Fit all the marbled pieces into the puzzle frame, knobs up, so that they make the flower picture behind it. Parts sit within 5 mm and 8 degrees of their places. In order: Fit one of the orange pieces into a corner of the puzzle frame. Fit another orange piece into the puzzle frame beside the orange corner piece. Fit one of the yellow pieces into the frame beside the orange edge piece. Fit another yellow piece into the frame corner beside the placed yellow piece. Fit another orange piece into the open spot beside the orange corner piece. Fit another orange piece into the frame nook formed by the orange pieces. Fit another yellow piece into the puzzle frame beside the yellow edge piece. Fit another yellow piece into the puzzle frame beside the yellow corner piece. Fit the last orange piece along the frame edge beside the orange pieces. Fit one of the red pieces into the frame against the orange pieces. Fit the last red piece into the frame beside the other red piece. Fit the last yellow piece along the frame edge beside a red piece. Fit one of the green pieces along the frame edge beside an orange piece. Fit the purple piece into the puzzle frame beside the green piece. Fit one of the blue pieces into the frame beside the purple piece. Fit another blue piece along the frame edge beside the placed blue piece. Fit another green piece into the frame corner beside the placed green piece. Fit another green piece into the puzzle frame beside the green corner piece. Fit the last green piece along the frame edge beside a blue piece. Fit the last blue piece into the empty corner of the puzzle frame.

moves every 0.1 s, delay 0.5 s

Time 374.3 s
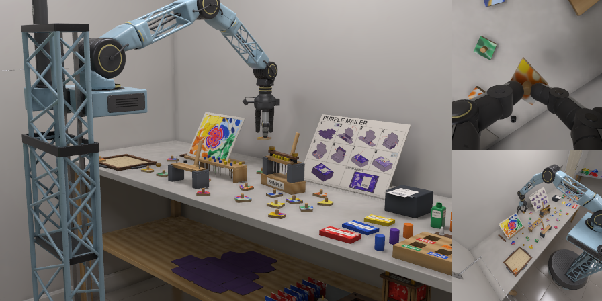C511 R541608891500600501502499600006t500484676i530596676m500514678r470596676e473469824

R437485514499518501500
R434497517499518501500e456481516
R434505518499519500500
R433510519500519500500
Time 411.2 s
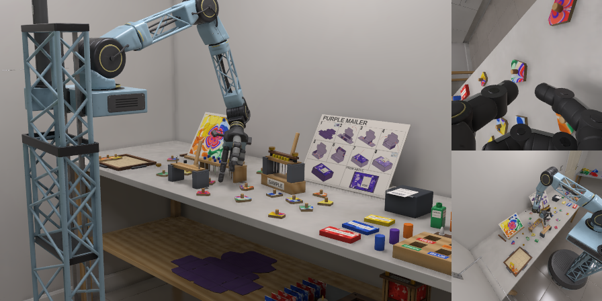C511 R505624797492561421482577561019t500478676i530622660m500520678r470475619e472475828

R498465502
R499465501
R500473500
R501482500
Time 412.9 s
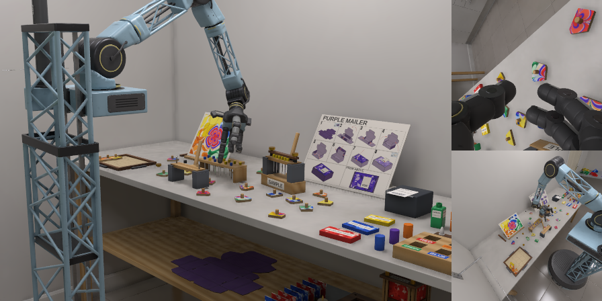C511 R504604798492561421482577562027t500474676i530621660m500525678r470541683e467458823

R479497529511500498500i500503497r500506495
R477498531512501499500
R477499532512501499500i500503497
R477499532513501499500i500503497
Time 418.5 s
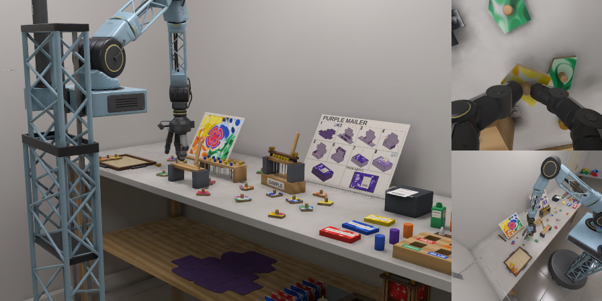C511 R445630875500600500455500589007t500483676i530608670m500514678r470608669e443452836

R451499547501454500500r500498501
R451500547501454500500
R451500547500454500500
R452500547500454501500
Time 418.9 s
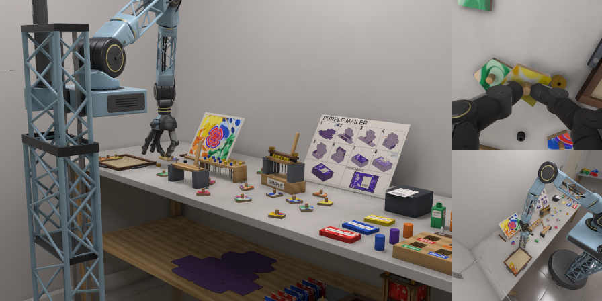C511 R426630893500600500410500544007t500483675i530600675m500514678r470600675e438457842

R452500547501454501500
R452500547501454501500
R452500546501455500500
R455500544501457500500
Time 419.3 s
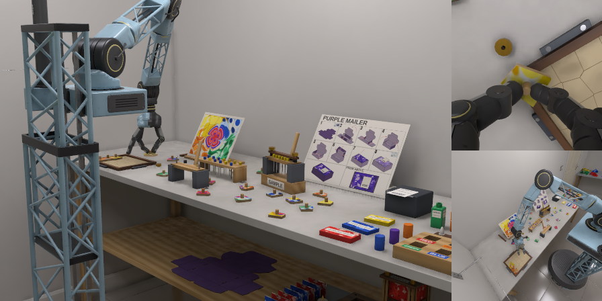C511 R406630912501600500402500480007t500483675i530599675m500514678r470598676e436467849

R461501537501463500500
R470502529501471500500
R481508518501481500500
R490514510501490500500
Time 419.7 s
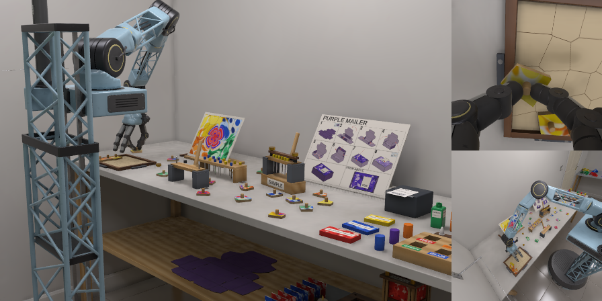C511 R386630931500600499434499425007t500483675i530599675m500514678r470597676e432482857

R496516503501496500500
R499512501t500506498m500491497r500499500
R500507500t500504499i500501499m500494498r500500499
Rt500503499i500503498m500495498r500504498
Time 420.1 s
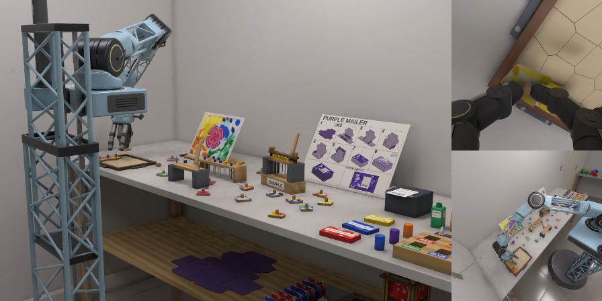C511 R371631946500600499477499403007t500483675i530599675m500514678r470597676e422497863

Ri500504497m500495498r500507496
R501499499i500505497r500507496
Ri500505497r500506497
R499500500
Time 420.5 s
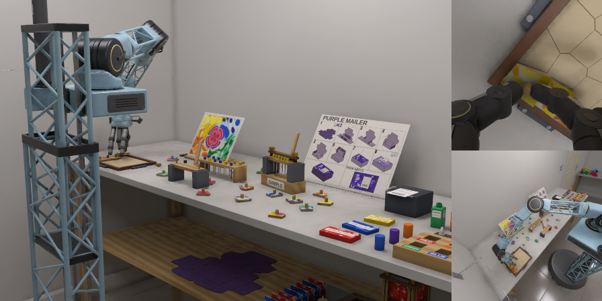C511 R369637947500600499483499401007t500483675i530599675m500514678r470596676e419503865

R497501500501499501500
R496503500
R498504500i500502499r500501499
R499505500
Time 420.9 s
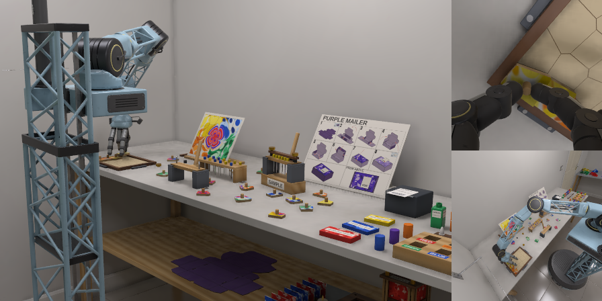C511 R369637947500600500483500401008t500483676i530603672m500514678r470603672e419503865

R500505500
R500505500
R500505500
R499504500
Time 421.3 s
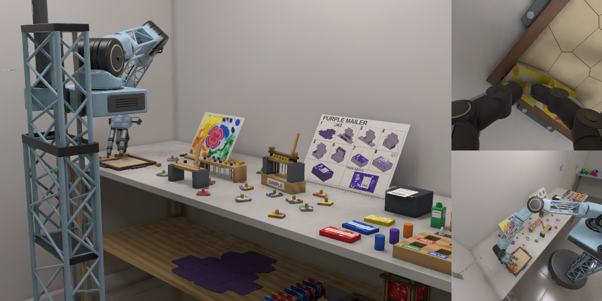C511 R368638947500600501484500401008t500483676i530606671m500514678r470606671e419503865

hold
R500500500t500504499i500498501m500493498r500499501
Ri500497501r500498501
Ri500497502r500497502
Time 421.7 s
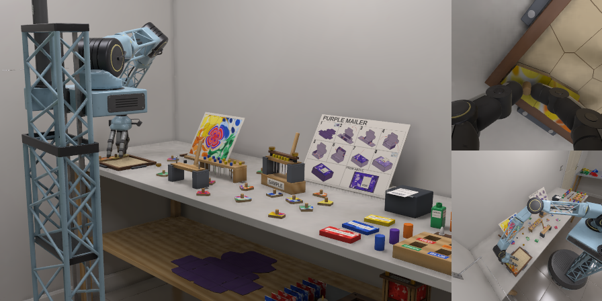C511 R368640947499600501484500401008t500483676i530608670m500514678r470607670e418505866

Ri500498501
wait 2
Rt500502499m500496498
R500501499t500501500m500499500
Rt500499500i500501500m500501500
R500500499
R500499500t500499500m500501500
R500497500t500498500m500501500
R501490499500501500500t500496500m500504500
R503480497500502500500t500493500i500508495m500508500r500509495
R511468491500506500500t500490500i500514491m500510500r500514490
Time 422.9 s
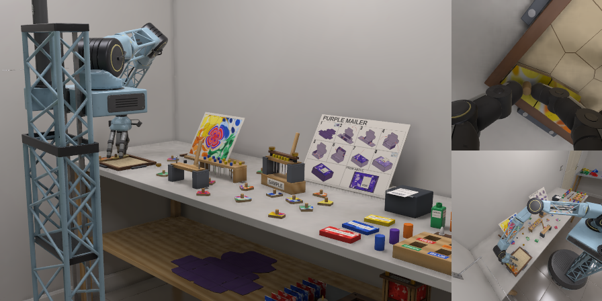C511 R368640948499600501484501401009t500482676i530604672m500515678r470604672e418505866

R522461483500512500500t500493500i500514490r500513491
R537463471500521500500i500511491r500505496
R549468461500528501500i500507494r500506495
R558473453499534501500i500505496r500505496
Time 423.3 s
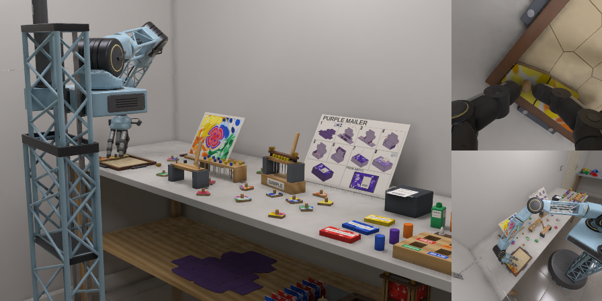C511 R368638947499600501483501401015t500480676i530605672m500518678r470605672e418504865

R564474449499537500500r500505496e536447464
R566476447499539500500i500501499r500505496e533449461
R567477446499539501500r500505496e528450459
R568478446499539501500e524454459
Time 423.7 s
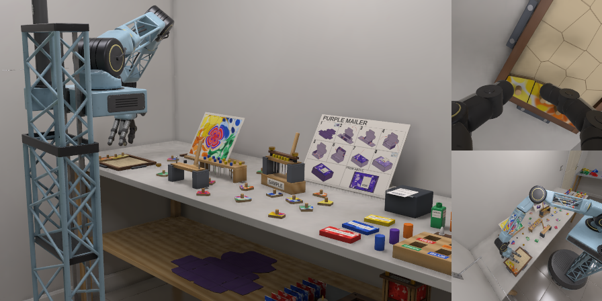C511 R379624939500600502462501407031t500472676i530621661m500526678r470617664e426488860

R567479446499539500500
R566480446498539500500
R566481447498539500500
R567482447499539501500
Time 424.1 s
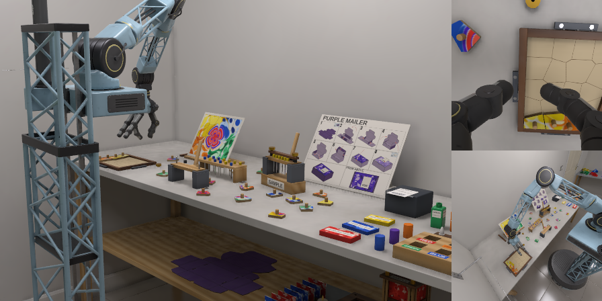C511 R404614919500600502421501438031t500472676i530624658m500527678r470621660e440466846

R567483447499539500500
R567484446499538500500
R565484447499538500500
R566485447499538500500
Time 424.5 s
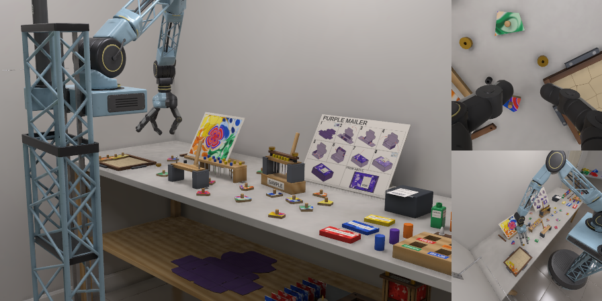C511 R431606898500600501401500489031t500472676i530624657m500527678r470624657e448447829

R566486447500539500500
R566487447500538500500
R565488447499538500500
R566489447499538500500
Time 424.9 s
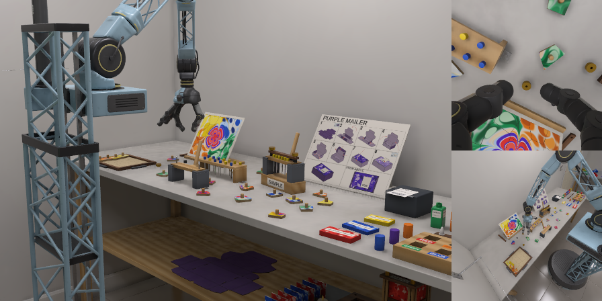C511 R458599876500600501409500542031t500472676i530624657m500527678r470625657e454435812

R566490447499538500500
R566490447500538500500
R566490447500538500500
R565492447500539500500
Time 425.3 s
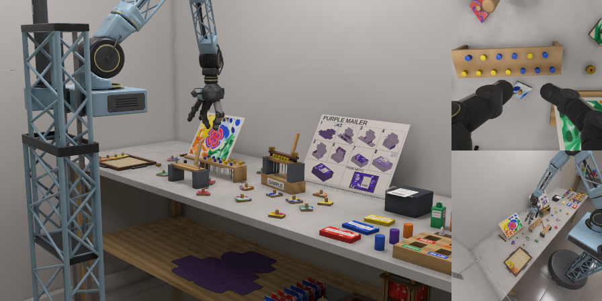C511 R485593855500600501445499583031t500472676i530624657m500527678r470625657e460428796

R565494447499539500500
R566495448499538500500
R566495448500538499500
R565497447500538499500
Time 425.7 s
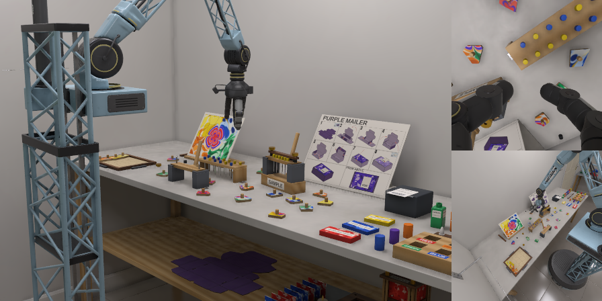C511 R512589834500600500496500600031t500472676i530624657m500527678r470625657e465427784

R565502446500538499500
R565519448500538500500
R564537449500537500500
R557550454499533499500
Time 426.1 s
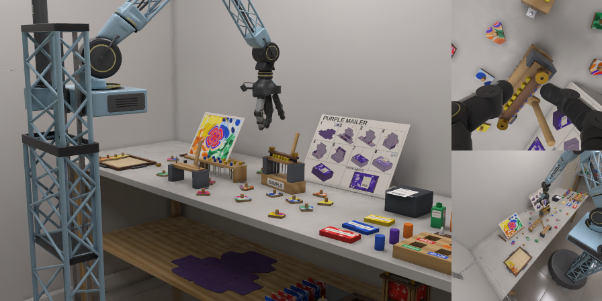C511 R536587816499600500543500590031t500472676i530624657m500527678r470625657e472429776

R550554460499529499500
R538558470500522498500
R528563478500516498500
R516562488500509498500
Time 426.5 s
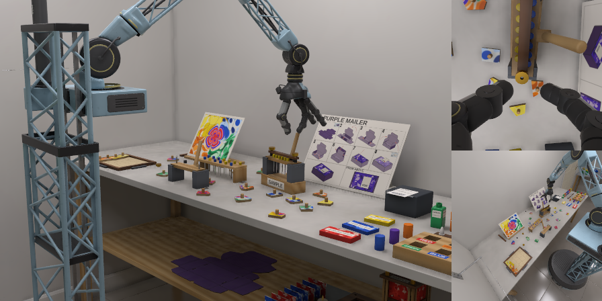C511 R566590792499600501587501549031t500472676i530624657m500527678r470625657e483439771

R507557495500505499500
R502545499
R500532500
R499517501
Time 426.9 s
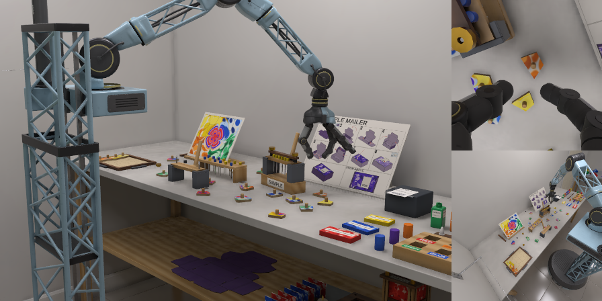C511 R585612777499600500599501513031t500472676i530624657m500527678r470625657e500462768

hold
hold
R500499501
R500500501
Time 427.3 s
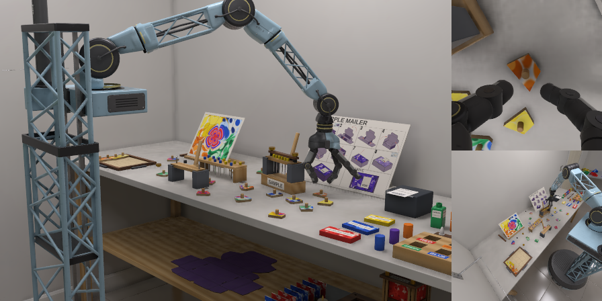C511 R588633774499600500600501505031t500472676i530624657m500527678r470625657e508480768

hold
Rt500501500m500499500
R499502500t500505500m500495500
R498505500t500506500m500494500
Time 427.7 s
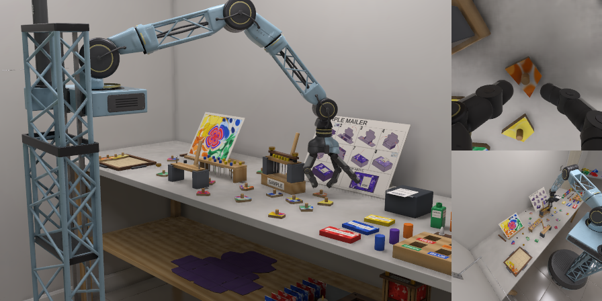C511 R588636774499600500600500506031t500472676i530624657m500527678r470625657e509483768

R498510500t500506500m500494500
R499513500t500506500m500494500
R500513500t500505500m500494500
R500510501t500505500m500494500
R500505501t500505500m500494500
R499502500t500505500m500494500
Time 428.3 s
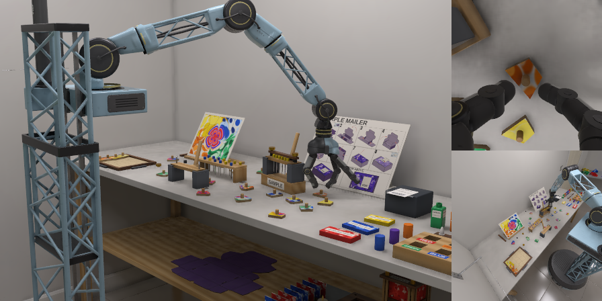C511 R588637774500600500600500506024t500475676i530624657m500523678r470625657e509484768

Rt500501500m500497499
Rt500504498i500498502m500493497r500497502
Rt500506497i500493506m500489495r500493506
R500502500t500507496m500487494r500493506
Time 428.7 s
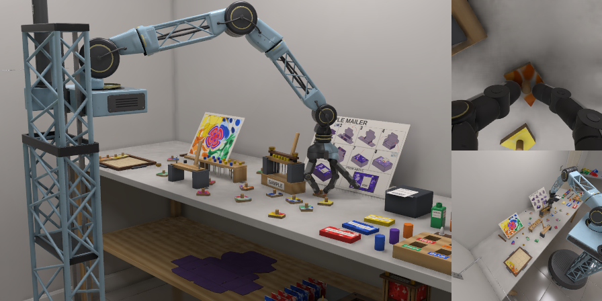C511 R588642774500600500600500506011t500481676i530624657m500516678r470625657e510487768

R500491500t500508497i500492506r500492506
R499477500i500492506r500492506
R500454500i500492506r500492506
R499437500i500492505r500492505
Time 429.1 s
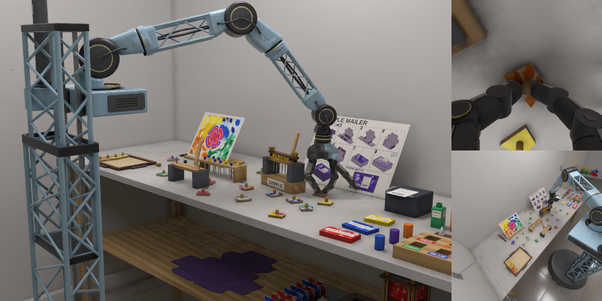C511 R588642774500600500600500506007t500483676i530624658m500514679r470622659e510487768

R494425504i500492505r500492505e475444510
R485423509i500492505r500493504e469441515
R470429520i500492504r500492504
R455441528
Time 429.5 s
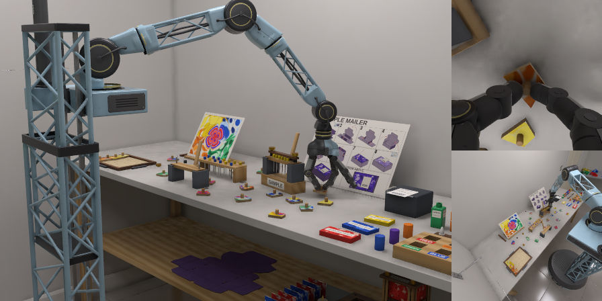C511 R588638774500600500600500506006t500483675i530615665m500513678r470614665e509484768

R442452535i500496502r500494503
R431460543i500495502r500495502
R421467549
R415475553
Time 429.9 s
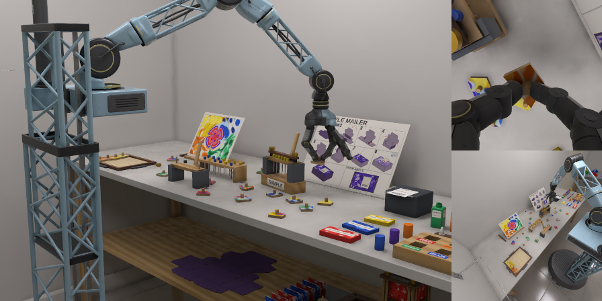C511 R584607777501600501600499506006t500483676i530604672m500513678r470604672e500463771

R413483554
R413493554
R413501554
R416505552
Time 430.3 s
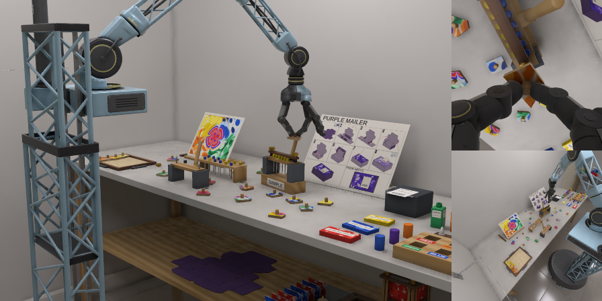C511 R560588791501600501600499506006t500483676i530597675m500513678r470596676e481439778

R419507550
R423508547
R426509545
R429510544
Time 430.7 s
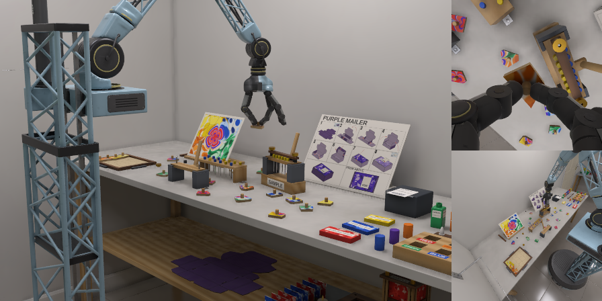C511 R525582812501600500600499506006t500483676i530595676m500513678r470595676e459423787

R430511543
R431511542
R431512542
R431513542
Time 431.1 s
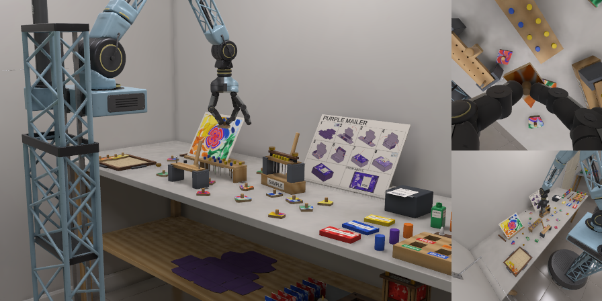C511 R496585829501600500600499506006t500483676i530595676m500513678r470595676e442418798

R431515542
R431516543
R431517542
R429518544
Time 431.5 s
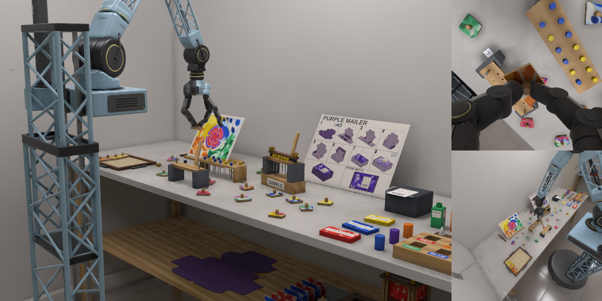C511 R464590849500600500600500506006t500483676i530595676m500513678r470595676e427418809

R427519545
R424521546
R423523547
R421525548
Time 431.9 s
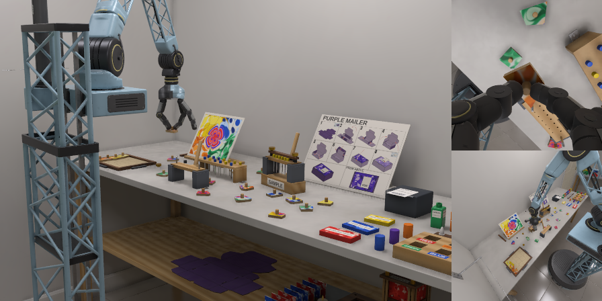C511 R436596865500600499600500506006t500483676i530595676m500513678r470595676e411422821

R418528550
R416530551
R417533550
R428536544
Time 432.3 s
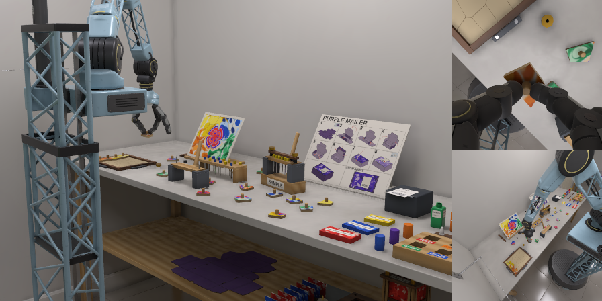C511 R406604883500600499600500506006t500483676i530595676m500513678r470595676e391430832

R447543533
R468543521
R486537510
R496524504
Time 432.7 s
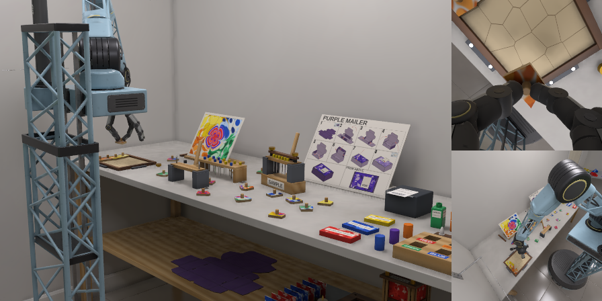C511 R373616904501600499600499506006t500483676i530595676m500513678r470595676e368446843

R501511501
hold
hold
hold
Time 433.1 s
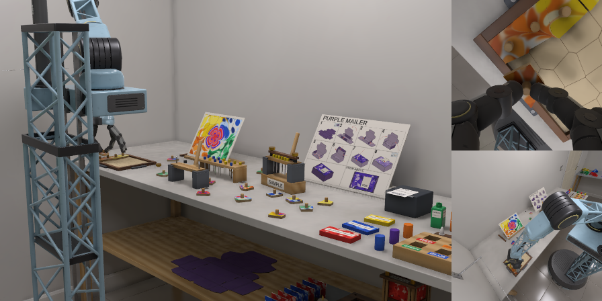C511 R352633915501600499600499506006t500483676i530595676m500513678r470595676e351466850

hold
hold
R501500499
R502499499
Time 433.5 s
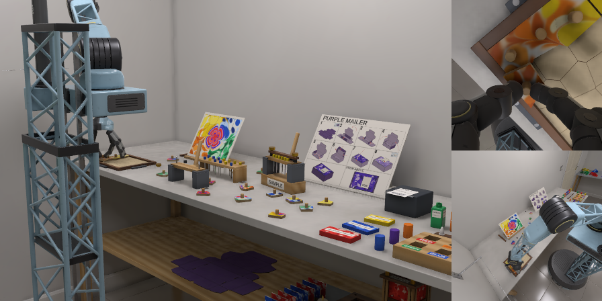C511 R352637916500600500600500506006t500483676i530595676m500513678r470595676e351471853

hold
hold
hold
hold
R502501499500501501500
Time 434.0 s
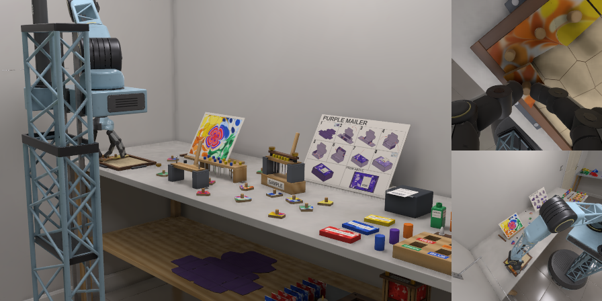C511 R352637916500600500600500506006t500483676i530595676m500513678r470595676e351471853

R503502498499501502500
R504504498
R502505499
R499506499
R499505500
R499504500
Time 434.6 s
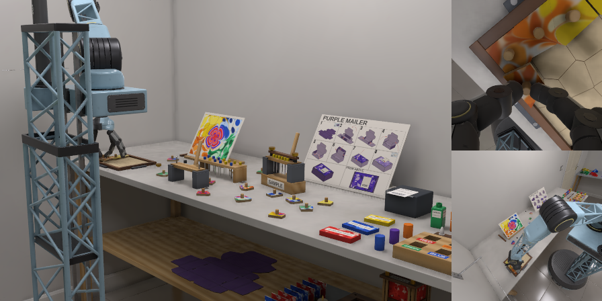C511 R352637916500600500600500506006t500483676i530595676m500513678r470595676e352471853

R499503500
R499502499
hold
hold
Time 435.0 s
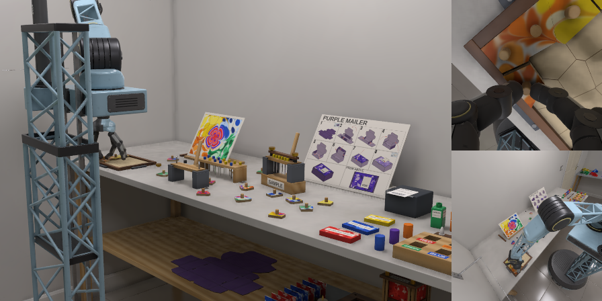C511 R353639915498600499600502505006t500483676i530595676m500513678r470595676e354472854

R500501500t500506498m500491497
R500502500t500502499m500497499
R500501500t500499500m500501500
hold
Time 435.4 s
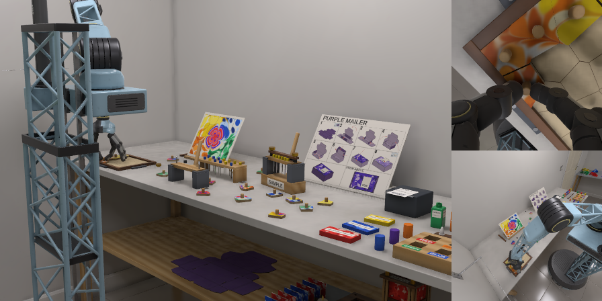C511 R353641915499600499600502505006t500483676i530595676m500513678r470595676e354473854

R500500499t500499500m500501500
R500499499t500499500m500501500
R500494500t500497500m500503500
R502486500t500495500m500505500
R506473498t500496500i500505497r500505497
R513464496500499500500t500498500i500516491r500517491
R526467493500498500500i500517491r500520488
R540476490500497500500i500520487r500516490
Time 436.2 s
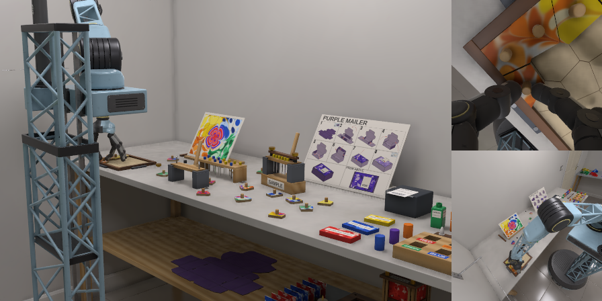C511 R353640915498600499600502505010t500482676i530595676m500515678r470595676e353473854

R554483487499497500500i500515489r500512491
R562484485499496500500i500511492r500509494
R566485483500495500500i500506495r500507495
R568486482500495500500r500504497
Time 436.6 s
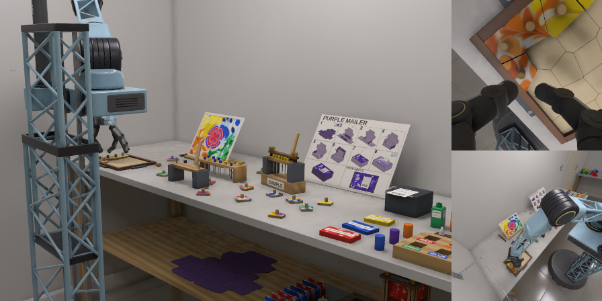C511 R356629914498600500600502506019t500478676i530605671m500520678r470606671e355465851

R568487482500496500500i500501499r500502498
R568488482500496499500
R567489483499495499500
R567490483499495500500r500503497
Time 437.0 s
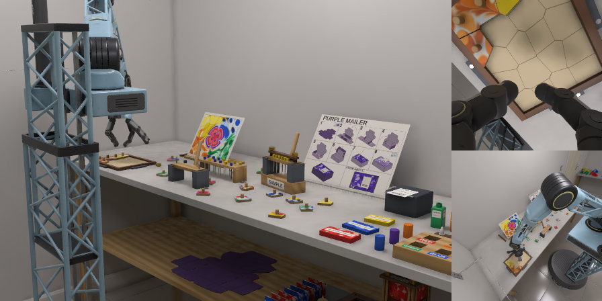C511 R378622909499600499599502511019t500478676i530623658m500520678r470622659e369455849

R568491483500496500500
R569492482500496500500
R568492482500495499500
R567494483500495499500
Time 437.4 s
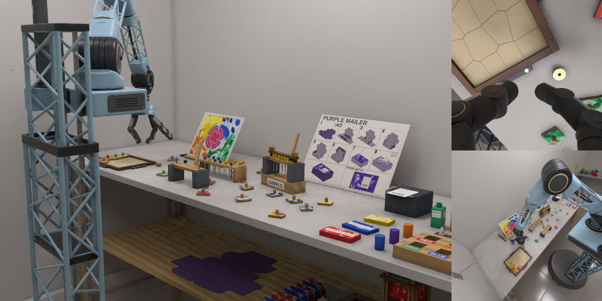C511 R405617902499600500598501518019t500478676i530625657m500520678r470622659e389448847

R567495483500495499500
R568496483500496500500
R568497482500496500500
R568498482500496500500
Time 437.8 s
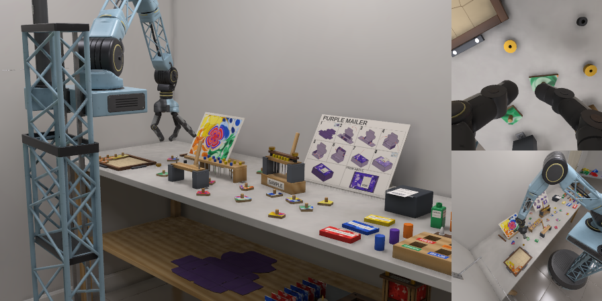C511 R433613895499600500597502524019t500478676i530625657m500520678r470622659e408444843

R567499482500495499500
R567501482500495499500
R567504483500495499500
R568507483500496500500
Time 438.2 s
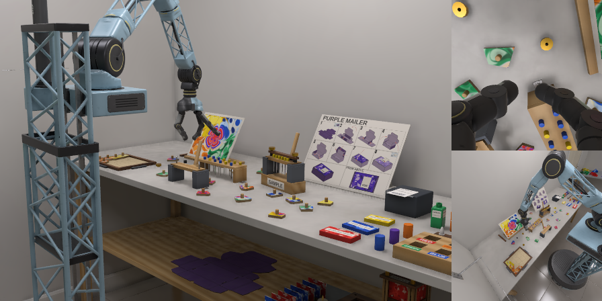C511 R457611890499600500595501530019t500478676i530625657m500520678r470622659e426444838

R567508483500496500500
R567509482500496499500
R567509482501495499500
R567510482501495499500
